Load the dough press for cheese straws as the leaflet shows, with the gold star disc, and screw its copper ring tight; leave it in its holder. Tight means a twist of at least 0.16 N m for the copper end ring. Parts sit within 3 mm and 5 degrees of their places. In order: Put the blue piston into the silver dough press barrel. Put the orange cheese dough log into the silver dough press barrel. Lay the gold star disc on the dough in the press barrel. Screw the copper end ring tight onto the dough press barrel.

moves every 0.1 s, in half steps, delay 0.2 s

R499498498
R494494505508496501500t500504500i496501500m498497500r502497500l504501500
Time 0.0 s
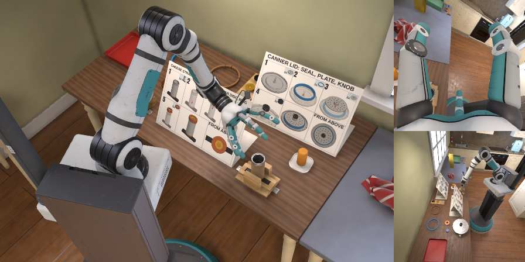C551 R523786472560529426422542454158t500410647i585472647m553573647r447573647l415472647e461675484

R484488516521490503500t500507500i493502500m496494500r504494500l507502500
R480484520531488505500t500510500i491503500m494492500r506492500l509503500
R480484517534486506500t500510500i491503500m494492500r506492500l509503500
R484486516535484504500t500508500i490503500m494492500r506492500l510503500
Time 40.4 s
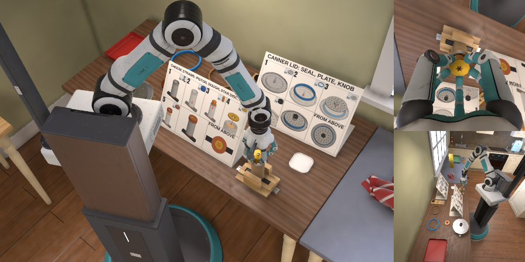C551 R527823482500600500474500597041t500472646i526492647m518523646r483523646l473491646e476672482

hold
hold
R497498500
hold
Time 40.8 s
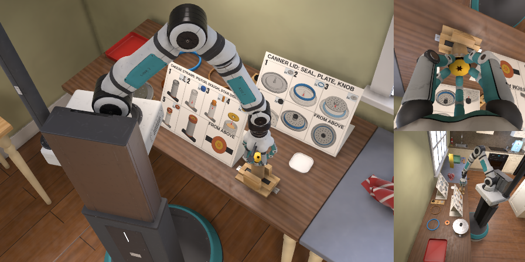C551 R527826482500600500474500597041t500472646i527492647m518523646r483523646l473491646e478674482

Rm498499499r502498499
Rt500501499i498501499m499499499r501499499l501500499
Rt500499500i499500500m501500500r500499500l501500500
Ri501500500r500501500l499500500
Rt500499500m501501500r500501500
Rt500499500i501500500r499501500l499500500
Rt500498500i502499500m501502500r499501500l498499500
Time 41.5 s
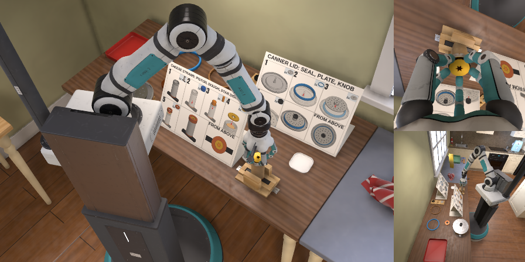C551 R527826482500600500474500597043t500471646i527492647m518523646r483524646l472491646e478674482

Rt500496500i505498500m502503500r498503500l496499500
Rt500496500m501503500r498502500
Rl497499500
hold
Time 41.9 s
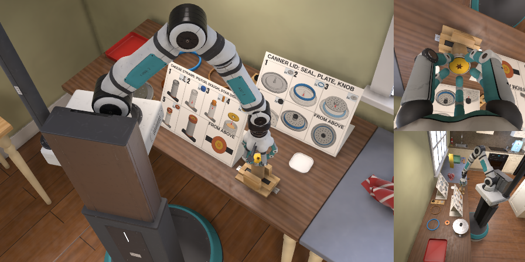C551 R527826482500600500474500597048t500468646i530491647m520526646r481526646l470490646e478674482

Rr500501500
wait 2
R495470504t500496500i503499499m502503500r497503500l497499500
R493438511t500492500i507497499m504506500r495506500l493498500
R485418526502500496500t500490500i510497500m506509500r494508500l490497500
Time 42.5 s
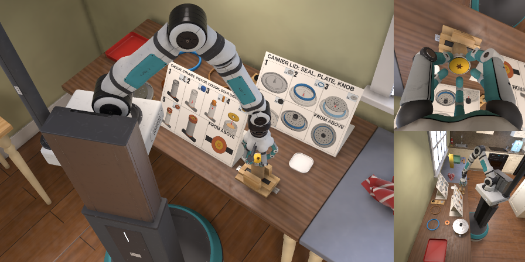C551 R527826482500600500474500597051t500466646i533490647m520527646r480528646l467490646e478674482

R475414542502498493500t500489500i511496500m507510500r493509500l489496500
R467414557502498493500t500489500i511496500m507510500r493509500l489496500
R463420565504500492500t500489500i511496500m507509500r493509500l489496500
R459430573504500489500
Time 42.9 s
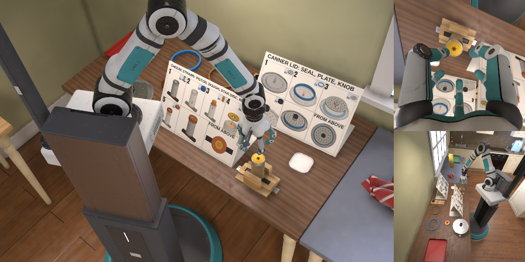C551 R524808489504600501474500596075t500454646i543486646m527537646r473536646l457486646e466664484

R456436578504498489500
R452442582505498488500r499502500
R451448585507498486500
R450454586506496485500
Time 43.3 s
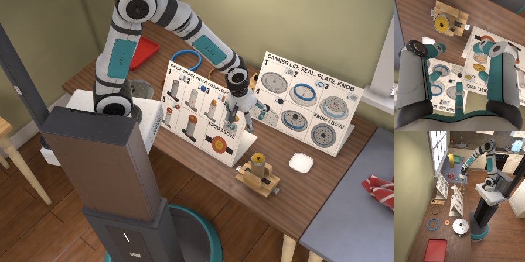C551 R515794505513599503473500596093t500445646i552483646m532544646r468544646l448483646e447653489

R450458586504496486500
R448462588507498486500
R447466586507498486500
R447472583504496486500
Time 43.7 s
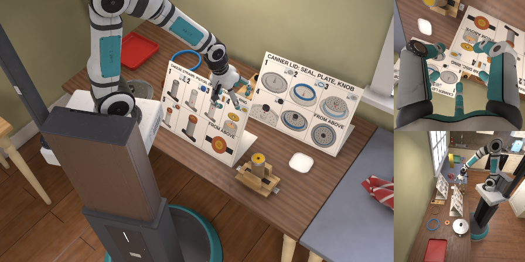C551 R504784524524597507471500596093t500445646i552483646m532544646r468544646l448483646e430648490

R449476585504494486500
R447480583505494488500
R447482583505496488500
R444486583503494487500
